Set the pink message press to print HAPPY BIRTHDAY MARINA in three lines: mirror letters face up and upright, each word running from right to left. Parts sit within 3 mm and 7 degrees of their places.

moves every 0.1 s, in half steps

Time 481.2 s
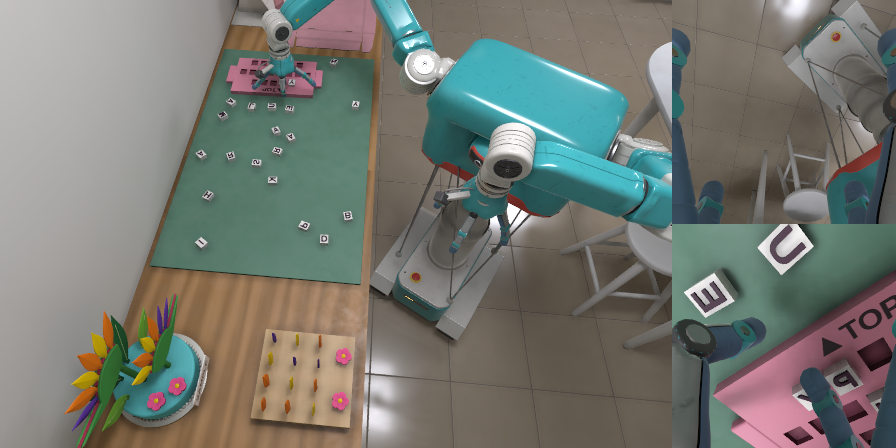C559 R464731511499600500490500600035t500476624i592500612m500524624r404500608e525651539 L572679357501600500418501558126t500573623i573500623m500427623r427500623e641637340

R520496382500470500500
R521496380500470500500r500500501
R521498380500470498500
R521498380498468499500
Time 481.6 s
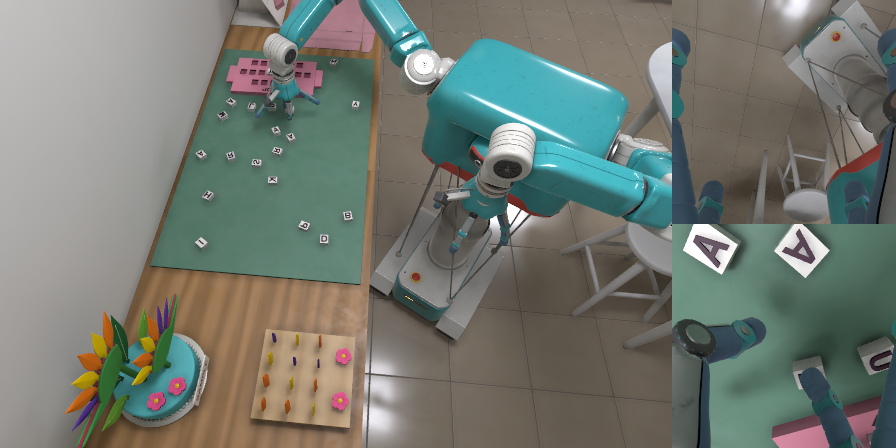C559 R468731485500600501468499595035t500476624i592500612m500524624r405500609e516653533 L572679357501600500418501558126t500573623i573500623m500427623r427500623e641637340

R521498380498468500500r499500499
R521496380500470500500
R521496380500470500500
R521496380498468500500
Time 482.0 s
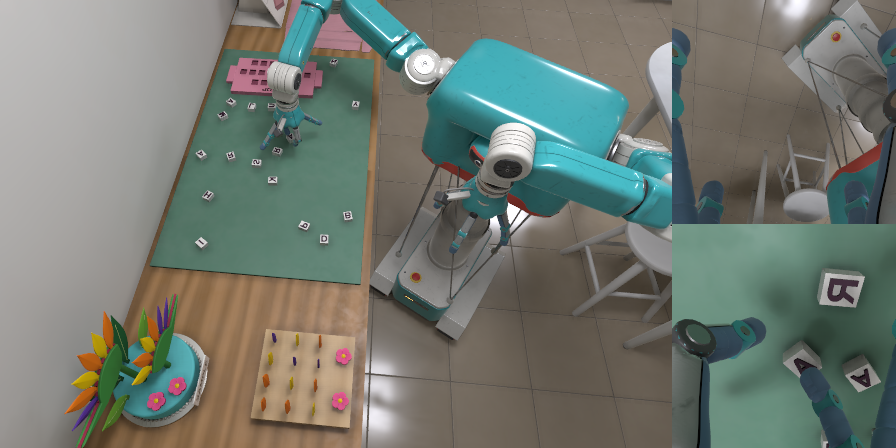C559 R473731459500600501447499585035t500476624i592500612m500524624r405500610e501658521 L572679357501600500418501558126t500573623i573500623m500427623r427500623e641637340

R522496382498468500500
R520496382500470500500
R519496380500470500500e448526399
R521498380500468500500e457522393
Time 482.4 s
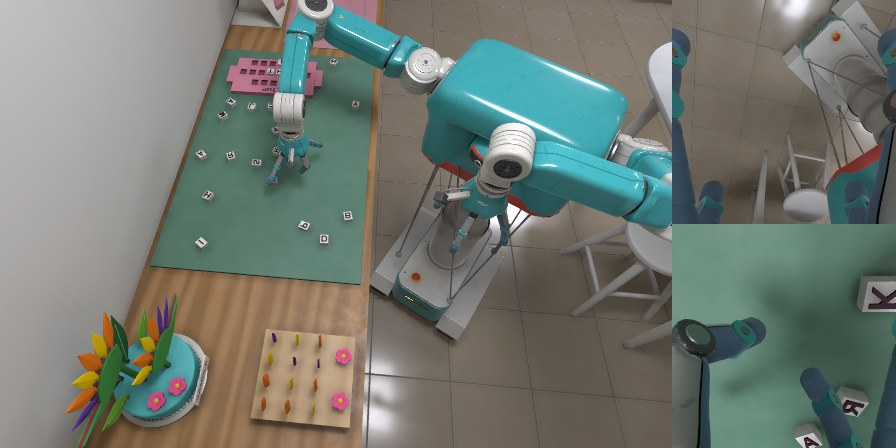C559 R477731433501600500429500570035t500476624i592500612m500524624r405500610e488665502 L572679357501600499418501558126t500573623i573500623m500427623r427500623e641637340

R521496380499468502500
R522496382499470502500
R519496389500470500500
R519498395500472500500
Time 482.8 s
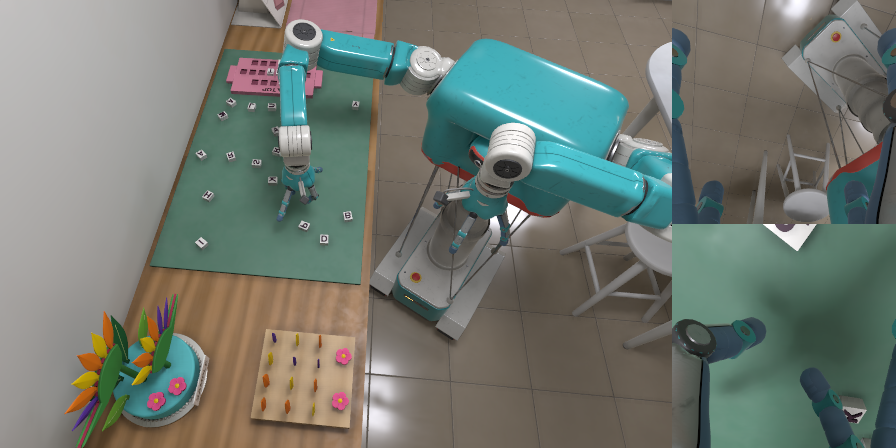C559 R481731407500600501414500552035t500476624i592500612m500524624r405500610e483670478 L572679357501600500418501558126t500573623i573500623m500427623r427500623e641637340

R515500414498478500500
R513502440498484500500
R509504467498490500500
R503500487
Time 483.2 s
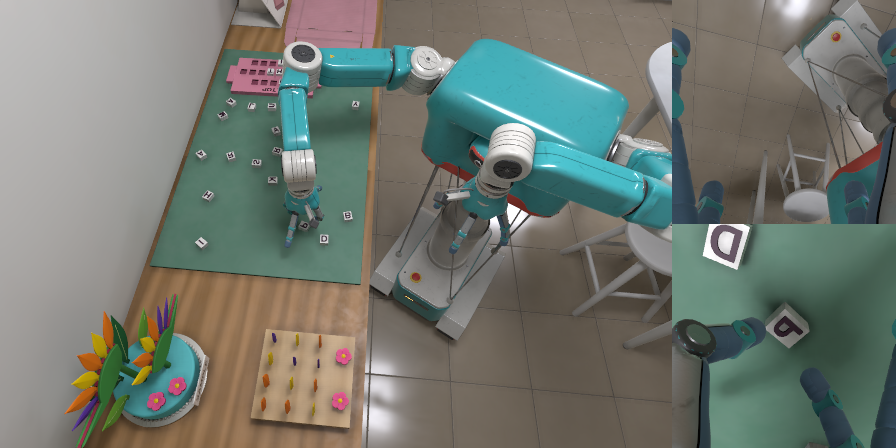C559 R483732393500600500408500540035t500476624i592500612m500524624r405500610e483673464 L572679357501600500418501558126t500573623i573500623m500427623r427500623e641637340

hold
hold
hold
hold
R500514502
